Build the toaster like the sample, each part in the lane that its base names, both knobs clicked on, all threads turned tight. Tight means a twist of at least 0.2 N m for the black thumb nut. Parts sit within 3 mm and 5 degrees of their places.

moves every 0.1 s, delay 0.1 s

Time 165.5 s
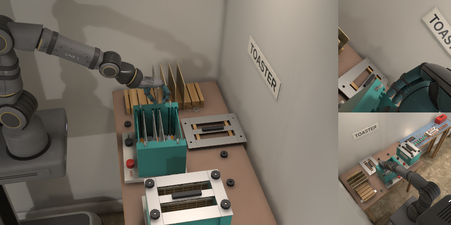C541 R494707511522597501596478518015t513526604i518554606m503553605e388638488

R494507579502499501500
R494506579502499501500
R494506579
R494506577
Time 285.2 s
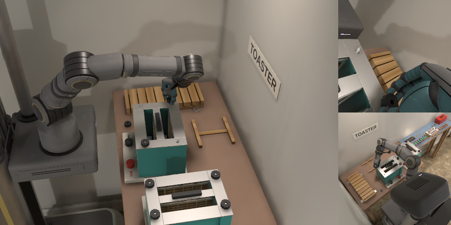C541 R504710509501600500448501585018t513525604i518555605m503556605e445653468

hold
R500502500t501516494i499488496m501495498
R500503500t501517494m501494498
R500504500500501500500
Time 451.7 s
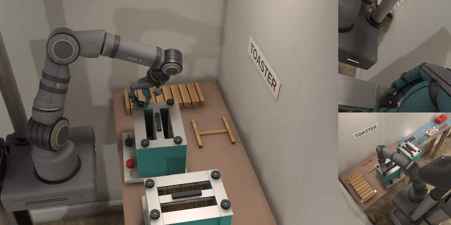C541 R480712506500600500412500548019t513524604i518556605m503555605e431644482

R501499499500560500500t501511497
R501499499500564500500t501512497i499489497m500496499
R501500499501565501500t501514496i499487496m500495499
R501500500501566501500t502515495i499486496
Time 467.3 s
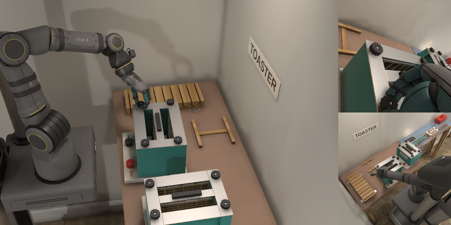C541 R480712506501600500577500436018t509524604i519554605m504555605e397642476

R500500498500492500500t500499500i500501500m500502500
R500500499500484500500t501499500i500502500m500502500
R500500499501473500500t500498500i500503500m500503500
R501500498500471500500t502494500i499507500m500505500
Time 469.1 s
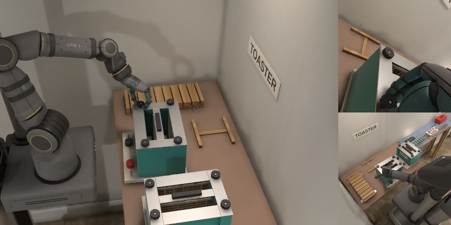C541 R480712506500600500592500462020t512522605i518555606m503554606e392643471

R500499499500515500500t503526489i499482493m501491496
R501499499500522501500t503526489i499481492m500490496
R501499499500524501500
R501499499500519500500i497482493
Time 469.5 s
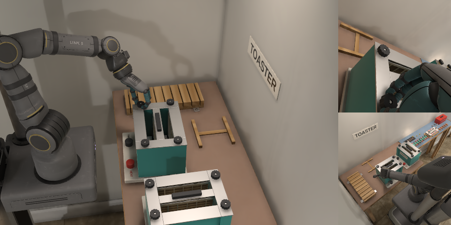C541 R480712506500600500584500445017t511524604i520553605m503554605e396643475

Rt507526490
R500499498500504500500
R499499498
Rt510524491i499484494
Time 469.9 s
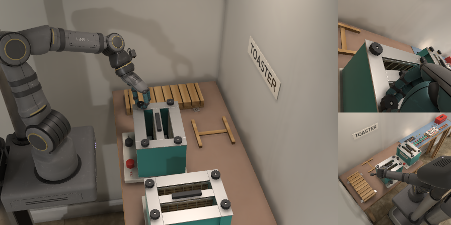C541 R480712506500600500576500435017t508524604i518553605m503554605e398642476

hold
R499499498500502500500t510522492i499485494m501491496
R499499498500506500500i498485495
R499499498500509500500
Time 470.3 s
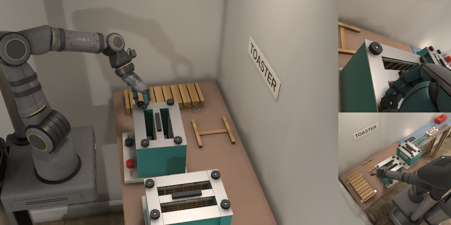C541 R480712506500600500575500434017t510524604i519553605m503554605e398642476

R500499499500509501500
hold
R499499499500504501500
R499499498500502500500t510522492
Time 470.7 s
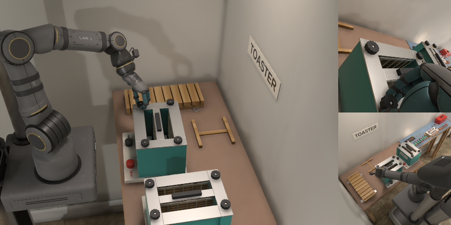C541 R480712506500600500570500428018t510524604i518554606m504554605e400642477

hold
hold
Rm500491497
Rt510522492
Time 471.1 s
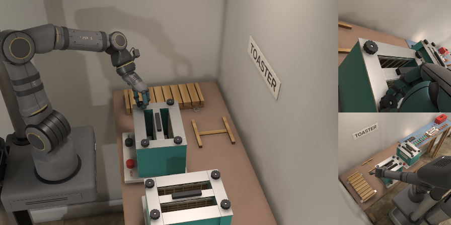C541 R480712506500600500569500427018t511524604i518554606m504554605e400642477

R499499499500504500500
R499499499500508500500t510521493
R500499499500509500500
R499500499500508501500
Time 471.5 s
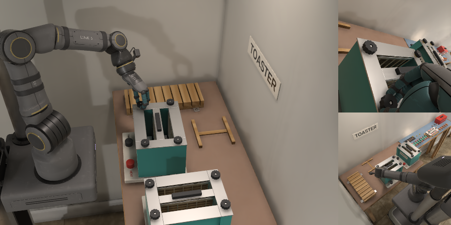C541 R480712506500600500565500424018t512524604i518554606m503554606e402642478

Rt509520493i499486495m500492497
hold
hold
R499499499501501500500
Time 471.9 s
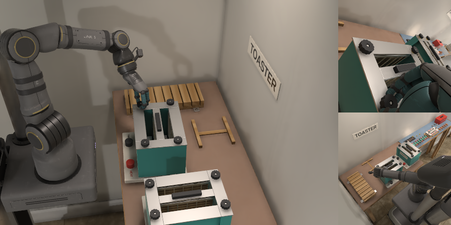C541 R480712506500600500562500421018t512523604i518554606m503554606e403642478

Rt509521493i499485495
hold
hold
R500500499500504500500
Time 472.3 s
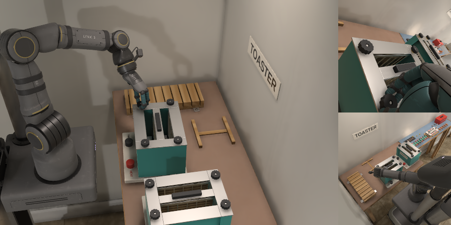C541 R480712506500600500561500421017t512524604i520553606m503554606e403642478

R500500499500508500500
R500500499500510500500t509519494i497486495
R500500499500508501500
R499500499500505501500
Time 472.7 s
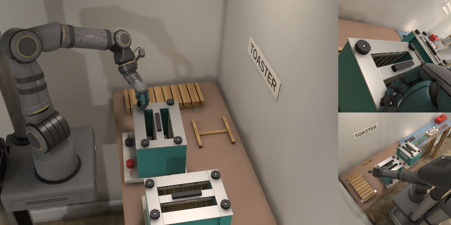C541 R480712506500600500554500416016t518525604i518552606m503554606e405642480

Rt502516495i498488496
hold
Rt496512496m501491496
Rt495511496i499489496
Ri499490496
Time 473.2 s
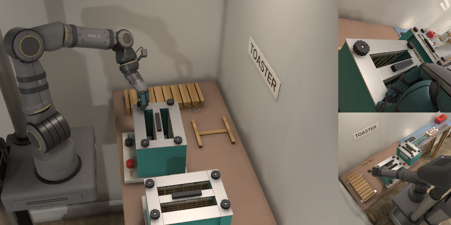C541 R480712506500600500552500415014t520527604i518552605m503554605e405642480

R499488500t495511496
R502467502t494513496i499489496
R503458502t495516495i500488496m501490496
R503466502t497515494i500491496m500492497
Rt498492503i501507503m500505503
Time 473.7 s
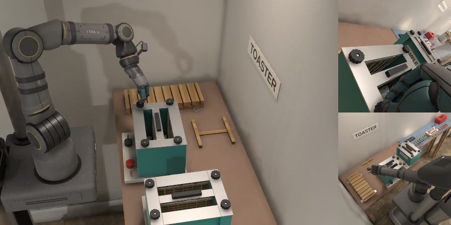C541 R481703507500600500552500415000t515536601i517544603m504546602e405641479

hold
hold
hold
Ri500501500
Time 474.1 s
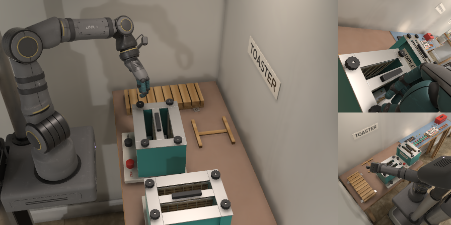C541 R481701507500600500552500415011t513528604i518551606m504551605e405641479

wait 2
R498506497t500495500i500505500m500504500
R495511496t500490500i500510500m500510500
R495511496t500488500i500512500m500511500
Ri500508500
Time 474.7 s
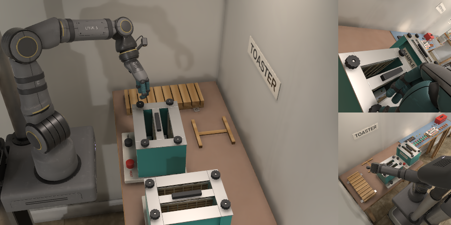C541 R480703507500600500552500415023t513522605i518557605m504557606e404642479

hold
hold
hold
hold
R501500495500492500500
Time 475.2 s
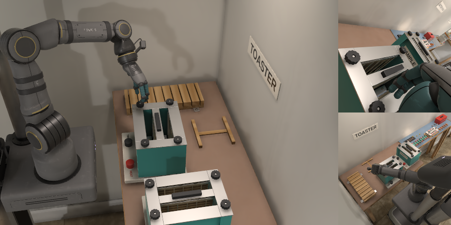C541 R480704506500600500552500415036t513515604i518563605m504563606e404642479

R502500491500482500500t500501500
R502500485500470500500
R503499480500461500500
R503499477500456500500
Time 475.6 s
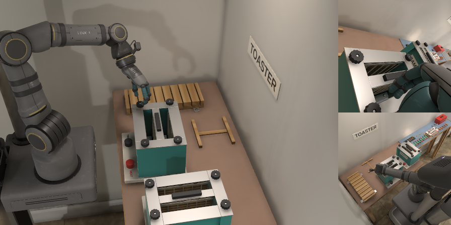C541 R480704503500600500574500433035t513516604i518563605m504563606e395643475

R503499476500454500500
R503499476500453500500
R503499476500453499500
R504499476500453499500
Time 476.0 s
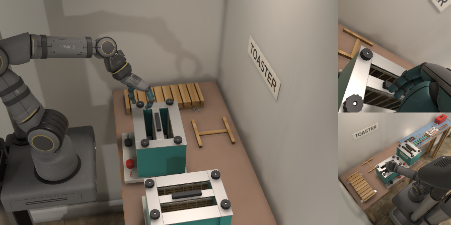C541 R481704495500600500598500481035t513516604i518563605m504563606e385645463

R504499476500453500500
R504500476500453500500
R504500475500453500500
R504500475500453500500
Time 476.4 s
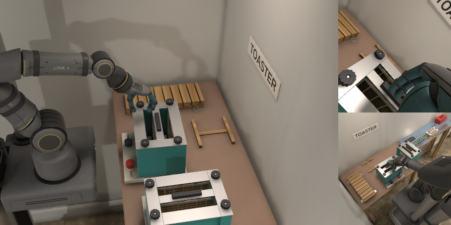C541 R482703487500600501593500535035t513516604i518563605m504563606e387646447

R504500475499452500500
R504500476499452500500
R504500476500452499500
R504500476500453500500
